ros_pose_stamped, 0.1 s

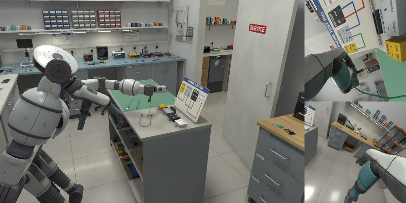R 387 -557 1402, 0 0 -100, 100 0 0, 119, tips 21 -14 152, 30 130 154, 6 130 155. L 824 693 1104, 9 97 -20, -100 8 -5, 0, tips 24 -46 134, 28 -65 136, 9 -56 79. Base. Camera 488 -1377 1825, 11 92 -38, 99 -12 0
right_pose: {position: {x: 0.3867, y: -0.5570, z: 1.4018}, orientation: {x: -0.707, y: -0.708, z: -0.001, w: 0.000}}
right_gripper: {position: 0.1190}
right_thumb: {thumb_x: 0.0213, thumb_y: -0.0136, thumb_z: 0.1519}
right_index: {index_x: 0.0300, index_y: 0.1296, index_z: 0.1536}
right_middle: {middle_x: 0.0057, middle_y: 0.1302, middle_z: 0.1545}
left_pose: {position: {x: 0.8243, y: 0.6930, z: 1.1037}, orientation: {x: -0.537, y: 0.560, z: 0.413, w: 0.477}}
left_gripper: {position: 0.0000}
left_thumb: {thumb_x: 0.0240, thumb_y: -0.0464, thumb_z: 0.1336}
left_index: {index_x: 0.0277, index_y: -0.0648, index_z: 0.1358}
left_middle: {middle_x: 0.0087, middle_y: -0.0557, middle_z: 0.0788}
base: {forward: 0.0000, left: 0.0000, turn_left: 0.000}

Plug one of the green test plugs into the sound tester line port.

right_pose: {position: {x: 0.3865, y: -0.5568, z: 1.4023}, orientation: {x: -0.707, y: -0.708, z: -0.002, w: 0.000}}
left_pose: {position: {x: 0.8431, y: 0.7006, z: 1.0988}, orientation: {x: -0.521, y: 0.549, z: 0.427, w: 0.495}}
left_gripper: {position: 0.0005}
left_thumb: {thumb_x: 0.0263, thumb_y: -0.0593, thumb_z: 0.1266}
left_index: {index_x: 0.0304, index_y: -0.0533, index_z: 0.1284}
left_middle: {middle_x: 0.0087, middle_y: -0.0558, middle_z: 0.0788}
base: {forward: 0.0000, left: 0.0001, turn_left: 0.000}
